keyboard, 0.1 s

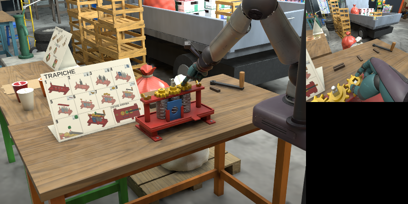R 115 517 1507, -58 79 20, 31 -1 95, 12, tips 15 28 124, 15 66 125, 7 45 63, -10 42 56, -22 42 51. Base. Camera 707, -2 37 93, 100 5 0

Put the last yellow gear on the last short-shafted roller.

> f3 x12
